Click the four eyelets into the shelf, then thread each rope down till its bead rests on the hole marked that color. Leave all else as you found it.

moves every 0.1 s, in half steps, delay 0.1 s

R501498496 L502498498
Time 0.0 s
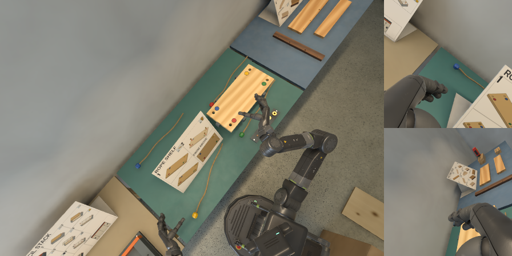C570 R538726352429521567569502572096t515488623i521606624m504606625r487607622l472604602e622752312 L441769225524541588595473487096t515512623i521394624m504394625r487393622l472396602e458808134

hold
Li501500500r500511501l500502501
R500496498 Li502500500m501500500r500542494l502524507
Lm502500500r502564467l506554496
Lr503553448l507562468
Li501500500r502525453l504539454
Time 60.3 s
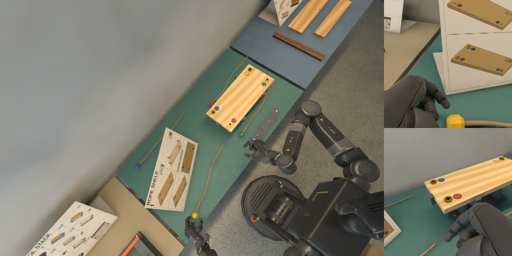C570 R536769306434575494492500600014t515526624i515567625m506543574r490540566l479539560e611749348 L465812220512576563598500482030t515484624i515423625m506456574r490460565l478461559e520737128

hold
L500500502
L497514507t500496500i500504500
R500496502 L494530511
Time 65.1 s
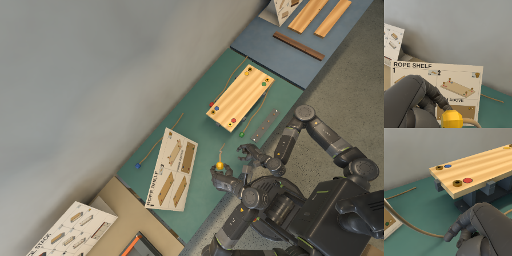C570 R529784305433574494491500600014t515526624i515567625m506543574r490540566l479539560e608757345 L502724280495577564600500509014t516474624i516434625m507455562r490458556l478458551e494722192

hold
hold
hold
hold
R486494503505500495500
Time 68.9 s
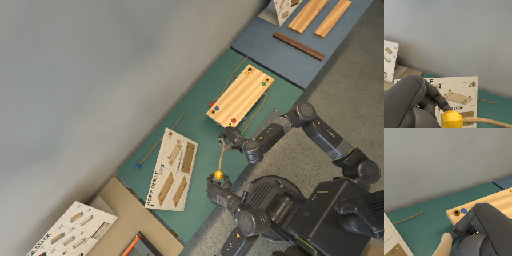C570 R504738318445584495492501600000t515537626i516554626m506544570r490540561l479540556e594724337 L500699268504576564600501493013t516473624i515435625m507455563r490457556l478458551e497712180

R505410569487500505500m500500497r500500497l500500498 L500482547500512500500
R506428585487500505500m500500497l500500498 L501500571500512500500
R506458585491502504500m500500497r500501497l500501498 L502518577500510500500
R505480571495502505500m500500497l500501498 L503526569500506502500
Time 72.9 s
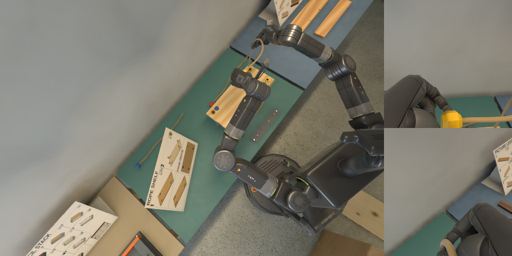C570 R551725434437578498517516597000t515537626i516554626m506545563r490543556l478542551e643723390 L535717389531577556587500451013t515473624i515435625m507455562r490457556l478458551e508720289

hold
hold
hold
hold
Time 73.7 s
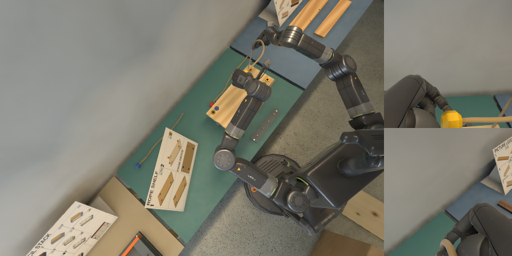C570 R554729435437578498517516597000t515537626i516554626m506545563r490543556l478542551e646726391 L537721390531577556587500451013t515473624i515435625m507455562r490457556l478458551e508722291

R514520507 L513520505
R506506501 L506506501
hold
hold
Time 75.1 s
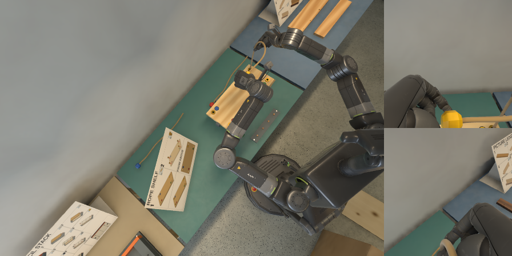C570 R555733436437578498517516597000t515537626i516554626m506545563r490543556l478542551e649728392 L539726391531577556587500451013t516473624i515435625m507455562r490457556l478458551e508724291

R502512498 L502514498
R502518498 L502518498
R502530498 L502528498
R502536498 L500534498
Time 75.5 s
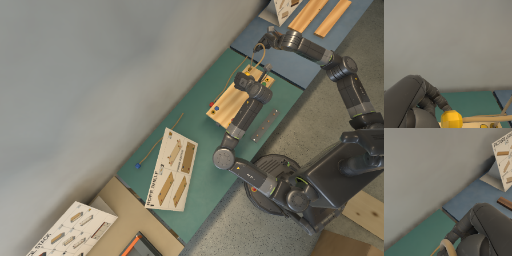C570 R555737436437578498517516597000t515537626i516554626m506545563r490543556l478542551e650731392 L539729391531577556587500451013t516473624i515435625m507455562r490457556l478458551e508726291

R502526498 L502528498
hold
R501498496
hold
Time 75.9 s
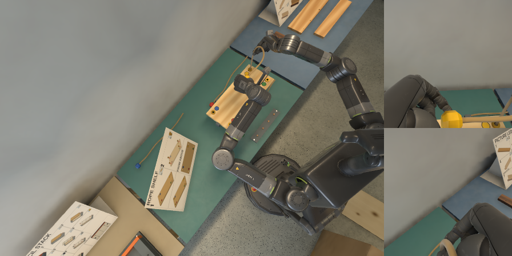C570 R555741436437578498517516597000t515537626i516554626m506545563r490543556l478542551e651734393 L539734391531577556587500451013t516473624i515435625m507455562r490457556l478458551e507729290

hold
hold
hold
R500498498 L500498498
hold
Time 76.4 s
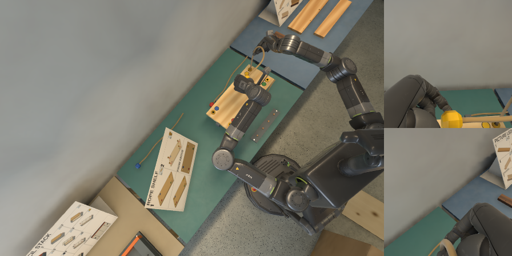C570 R555741436437578498517516597000t515537626i516554626m506545563r490543556l478542551e651734393 L539734391531577556587500451013t516473624i515435625m507455562r490457556l478458551e507729290

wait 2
R502508498 L499502496
R502520498 L500510498
R502542498e509520502 L500522498e495508497
R500558498e513526503 L502532498e496512491
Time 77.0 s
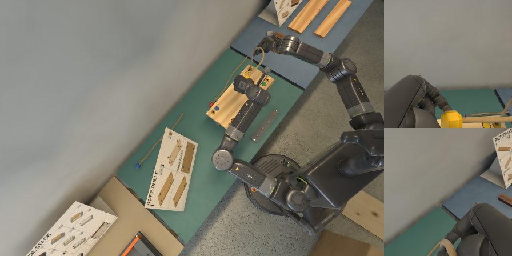C570 R555744436437578498517516597000t515537626i516554626m506545563r490543556l478542551e651735393 L539735391531577556587500451013t516473624i515435625m507455562r490457556l478458551e507730290

R500578498 L501540496
R500592498 L500548498
R502598498 L500552498
R502596498 L502550498
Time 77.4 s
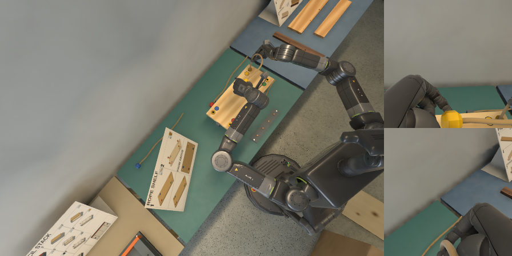C570 R555759436437578498517516597000t515537626i516554626m506545563r490543556l478542551e654743393 L539743391531577556587500451013t516473624i515435625m507455562r490457556l478458551e505733289

R501576496 L502540498
R501550496e506518499 L500526498
R502522498e502506500
L499502496
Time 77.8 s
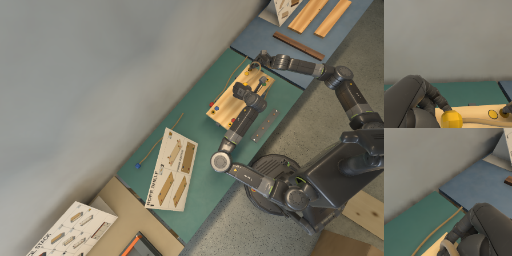C570 R555775436437578498517516597000t515537626i516554626m506545563r490543556l478542551e657751393 L539752391531577556587500451013t516473624i515435625m507455562r490457556l478458551e505738288

hold
hold
hold
hold
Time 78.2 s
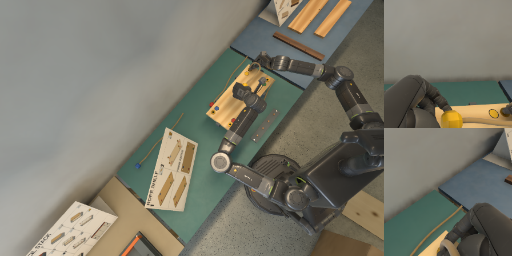C570 R555776436437578498517516597000t515537626i516554626m506545563r490543556l478542551e657751393 L539752391531577556587500451013t516473624i515435625m507455562r490457556l478458551e505739288

hold
R499496496
hold
hold
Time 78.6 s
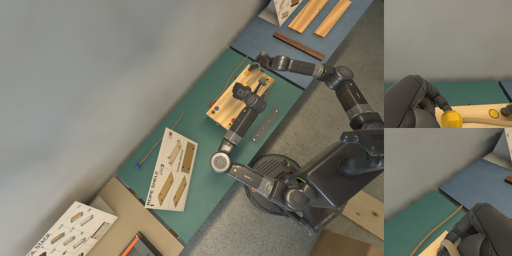C570 R555776436437578498517516597000t515537626i516554626m506545563r490543556l478542551e657751393 L539752391531577556587500451013t516473624i515435625m507455562r490457556l478458551e505739288

hold
R502496498t503531487i505473487
Rt502517493i503486494m500499503r500499502l500499501
Rt501498498i500506499m500500506r500498506l500499504
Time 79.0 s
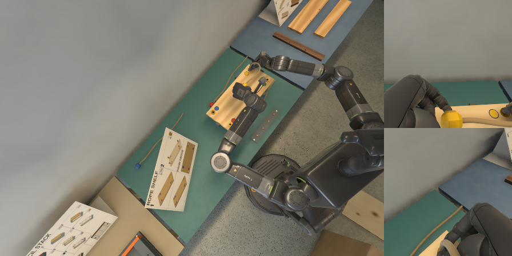C570 R555776436437578498517516597000t515537626i516554626m506545563r490543556l478542551e657751393 L539752391531577556587500451013t516473624i515435625m507455562r490457556l478458551e505739288

R503498497t500488499i498514499m500498508r500498506l501498505
R525496495502498508500t500486499i498515499m500499508
R552494493503494516500t500487499i498513499m500499504r500500502l500500502
R567494500503490524500t500495500i499504500m500500502r500500502l500500502
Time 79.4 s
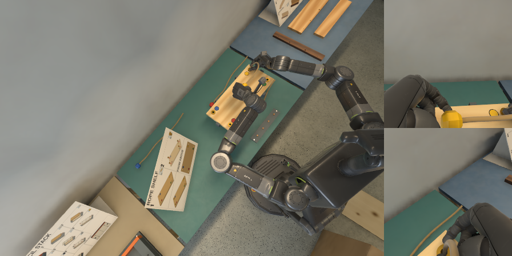C570 R557776436436577498516516597011t515529625i516565625m506543571r490541562l479540556e659752393 L538752391531577556587500451013t516473624i515435625m507455562r490457556l478458551e505739288

R569498508504488530500m500501501r500500502
R565502517505488534500t500501500r500500502l500500502
R561502520506486536500r500500502e596518479
R557502518506486536500t500501500i500499500
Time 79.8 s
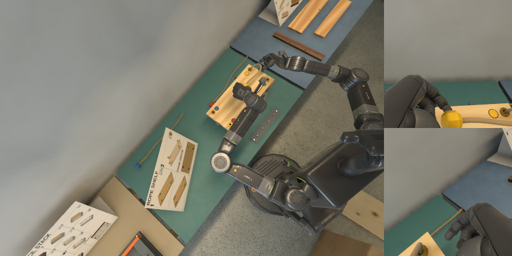C570 R570775437423563495506515599018t515523625i515570625m506543573r490541564l478540558e679757391 L539752391531577556587500451013t516473624i515435625m507455562r490457556l478458551e505739288

R557506518506486536500m500500501r500499501
R548518514505488534500r500499501l501499501
R537530512507488533500
R522542508506490527500
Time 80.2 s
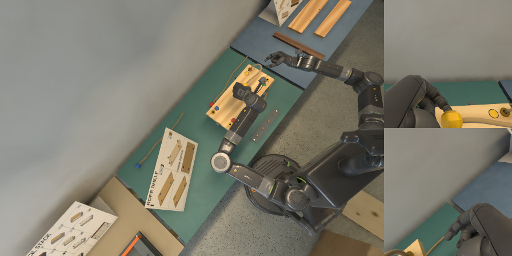C570 R580776441411543489493511599017t515524624i515570626m506543574r490540566l478540559e695760386 L539752391531577556587500451013t516473624i515435625m507455562r490457556l478458551e505739288

R509546502505492522500
R500546498502494518500
R497548497502494520500
R498556498505494522500
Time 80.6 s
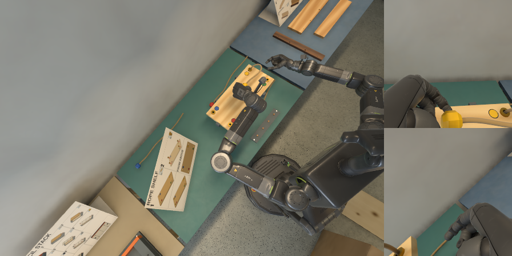C570 R583786442405527484485506599017t515524624i515570626m506543574r490540566l479539559e697761385 L539752391531577556587500451013t516473624i515435625m507455562r490457556l478458551e505739288

R496566501505492523500
R476564491505490522500 Lt501474491i504524492
R441550482503494516500
R420530478500498508500
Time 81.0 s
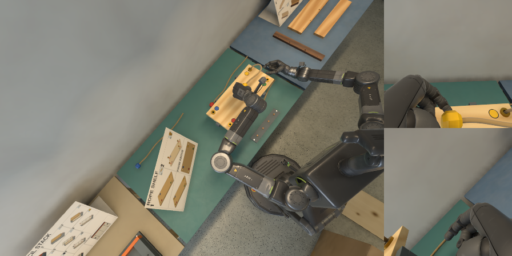C570 R580798442403513479479500598017t515524624i515570626m506543574r490540566l479539559e687763388 L539752391531577556587500451013t515473624i515434625m507455562r490457556l478458551e505739288

R422514478
R443504484500500500500
R463500488
R478498494
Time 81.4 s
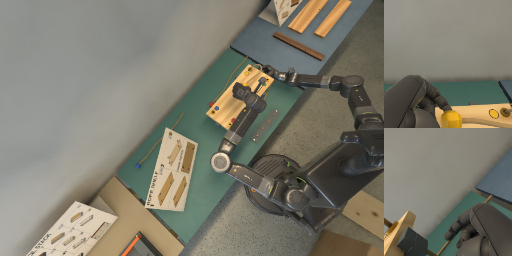C570 R566802438403510478478500598017t515524624i515570626m506543574r490540566l479539559e678768388 L539752391531577556587500451013t515473624i515434625m507455562r490457556l478458551e505739288

hold
hold
hold
hold
R499498496e502518491 Lt502476492i504523492
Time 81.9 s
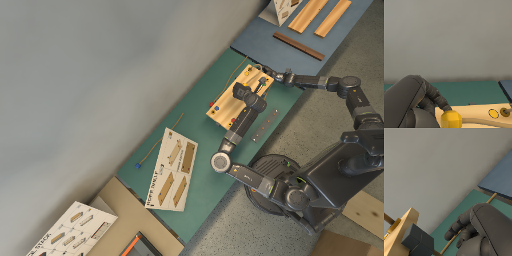C570 R564802438403510478478500598017t515524624i515570626m506543574r490540566l479539559e677769388 L539752391531577556587500451013t515473624i515434625m507455562r490457556l478458551e505739288

Re503530487
Re503532485
Re501526487
Re499522488
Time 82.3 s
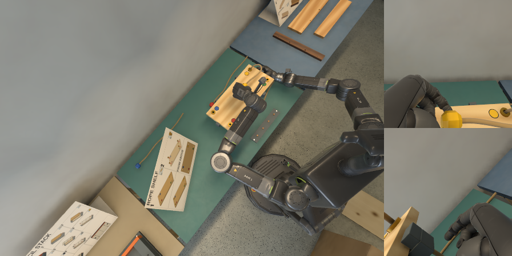C570 R564802438403511478478500598017t515524624i515570626m506543574r490540566l479539559e678773386 L539752391531577556587500451013t515473624i515434625m507455562r490457556l478458551e505739288

Rt500501500i500499500e499522488
R485500495t500505500i500494500 Lt502477492i504522492
R461502490
R448502489t500505500i500494500
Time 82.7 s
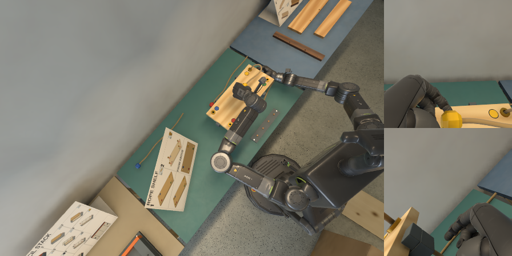C570 R563802438403511478478500598015t515526624i515569626m506543574r490540566l479539559e677778383 L539752391531577556587500451013t515473624i515434625m507455562r490457556l478458551e505739288

R457502489t500505500i501494500
R476500493i501494500
R491498496t500504500i501494500
R500498498t500505500i501494500
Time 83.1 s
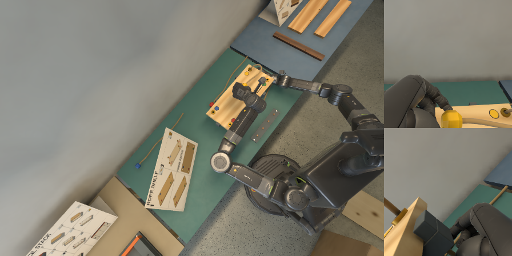C570 R554803436403510478478500598005t515532625i516561626m506543574r490540566l479539559e670780383 L538753391531577556587500451013t515473624i516434625m507455562r490457556l478458551e505739288

Rt500505500i501494500
Rt499505500i500494500 Lt503477493
Rt499506500i500493499
Rt500507499i501492498
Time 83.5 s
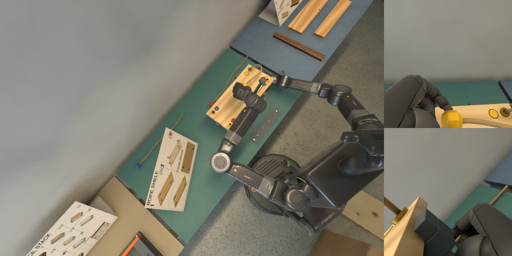C570 R554803436403510478478500598000t515535625i516556626m506543574r490540566l479539559e670780383 L539752391531577556587500451013t515473624i516434625m507455562r490457556l478458551e505739288

Rt500505499i501495499
R516498501t501515495i503485495m500500498r500500499l500500499 L509498521
R540496506t502523492i504477491m500500497r500500497l500500497 L520498555
R568496514t503529488i505473487l501500497 L526496566498500500500e539488559
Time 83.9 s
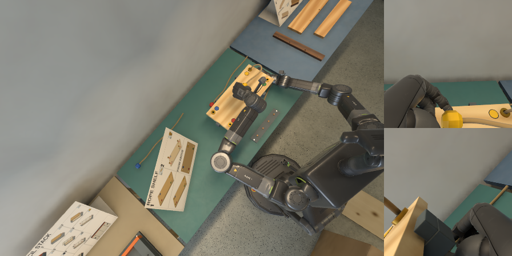C570 R555803436403511478478500598000t515535626i517554626m506543574r490540566l479539559e670780383 L539752392531577556587500451013t515473624i516434625m507455562r490457556l478458551e505739289

R592494517500500500500t502529488i504475488m500500497r500500497e569482499 L524496552497500503500e535484548
R603496511501504496500m500500497r500500497l501501498e584486490 L516498537497500503500e528486537
R604496500500512490500m500500497l500500498 L514506536495500503500
R591496487499518484500m500500497r500500497l500500498 L514512536495500503500
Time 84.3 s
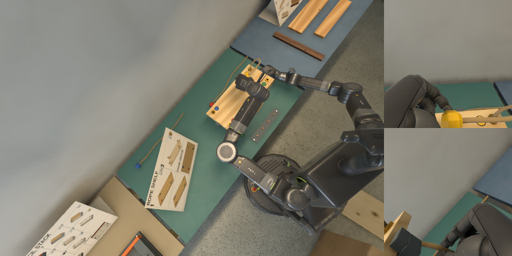C570 R575803440403513481481501598000t515536625i516553626m506543570r490540562l479540556e689777381 L544753405530579554587500451013t515473624i516434625m507455562r490457556l478458551e514736301

R570498475498520480500m500500497r500500497l500500498 L511518530497500503500
R556500467497522476500m500500497l500501498 L510522527497500503500
R554500466497524476500m500500497r500501497l500501498e538562428 L508524527497500503500
R556500467498528474500m500500497l500501498e531550436 L510526528497500503500
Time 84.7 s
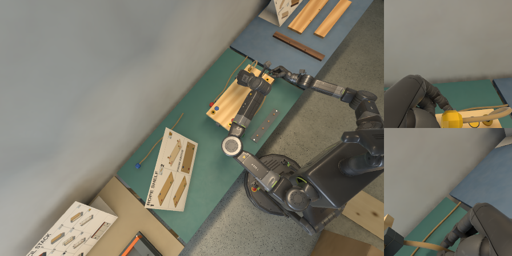C570 R588804437403525493494504600000t515536625i517553626m506544567r490540559l479540553e699785371 L546756411529581551587500451013t515473624i516434625m507455562r490457556l478458551e518737305

R559500469498528474500m500501498e527536445 L511528530497500503500t504477493
R556500467498528474500m500501498r500501499l500501499e523526454 L513526530495500503500
R556500465498528474500e521516463 L513526530
R548500467497526476500m500501499r499501499 L510524527497500503500
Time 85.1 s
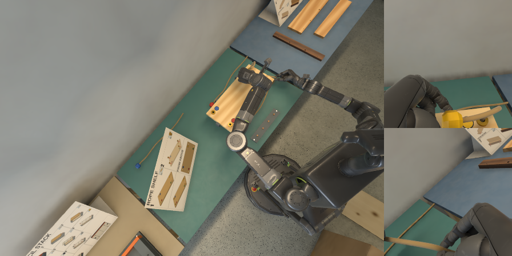C570 R602805430412545513517504599000t515536625i517553626m506544563r490541557l478541551e707793357 L548763419527584548587500451013t517473624i516435625m507455562r490457556l478458551e526738312

R538500476498520482500r499501499 L507520521
R525498482499512488500 L505510513498498502500
R512498491501506494500r500502499 L503504505
R503496495500502498500
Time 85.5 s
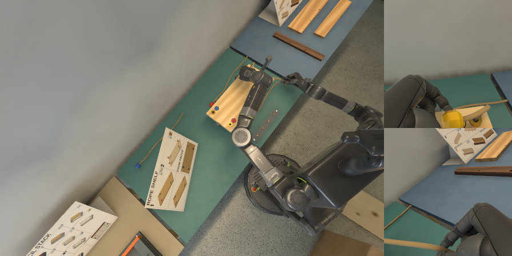C570 R609806427420555523529503596000t515536625i517553626m506545563r490542556l478542551e708794355 L550767423526585546587500451013t518473624i516435625m507455562r490457556l478458551e530739315

hold
Lt500477492i502521493
hold
hold
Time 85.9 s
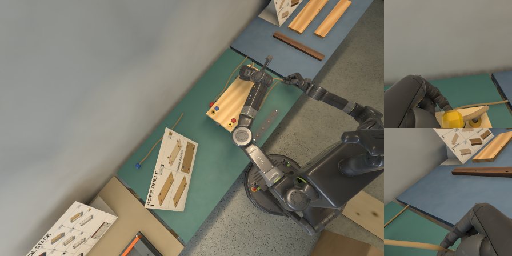C570 R609806427420555523530503595000t515536625i517553626m506545563r490543556l478542551e708795355 L550767423526585546587500451013t518473624i516435625m507455562r490457556l478458551e530739315

R500498498t502525490i504476489 L500498498t500484495i502515495
Rt502521492i504480492 L500498500t501495499i501505499
Rt501519493i503483493 L500496502t500501500i500499500
R501498496t501517494i503484494 L500494500t500502500i500499500
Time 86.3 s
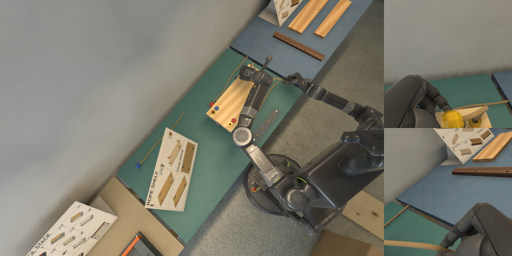C570 R609806427420555523530503595000t515536625i516552626m506545563r490543556l478542551e708794355 L550767423526585546587500451014t517474624i515434625m507455562r490457556l478458551e530739315

R503498495t501516495i502486495 L499486494t500502500i500498500
R507498496t501515495i502487495 L496478489t500502500i500498500
R511500496500502498500t500514496 L490468482t500506500i500494500m500501502r500501502l500501501
R519504492499504496500i502489496 L486466474502500500500t499511500i500489500m500501506r500503503l500502504
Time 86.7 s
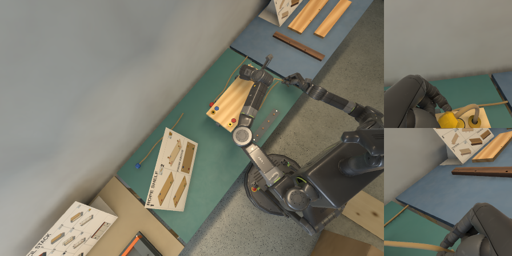C570 R610806426420555523530503595000t515535626i516552626m506545563r490543556l478542551e709794354 L550765423526585546587500451018t517476624i515431625m507455562r490457556l478458551e530738315

R538512488500508492500i502489496 L486470462509500494500t498510500i500490500m500500507r500504505l501503504
R556516486500510490500 L486480454518502488500m500499507r500501506l501501505e443512453
R568522483499512488500m500500501r500500501 L485486448524500487500m500500506r500500505e436520442
R568520485499512488500 L485486448524500487500m500501505r500500503l500500502
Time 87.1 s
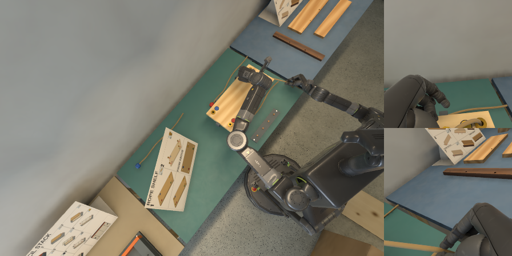C570 R617809425424559527534502594000t515534626i517552626m506545563r490543556l478542551e713793351 L547760417529581551587500451033t516486624i515421625m507456569r490460561l478461555e522738309

R555518488500510490500r500499501 L489490457520500488500r500500502l500500502
R537510492501508494500e521486485 L494492473512502491500r500500502
R517506494i501490497 L497496486507502496500
R505500497l500500501 Ll501500501
